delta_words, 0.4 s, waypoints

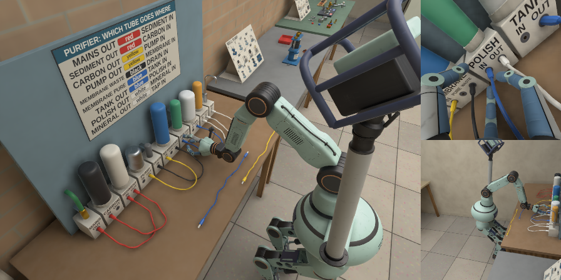R -103 919 970, -81 26 53, 37 93 10, 45, tips 0 -52 147, 16 10 146, -18 11 146. Base. Camera 1766, 0 68 73, 100 0 0

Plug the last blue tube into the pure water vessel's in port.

R right 20 up 35 near 10 tipaway 6 ccw 2 tipright 6 open 1t500500500i501501500m500500500 B500500500
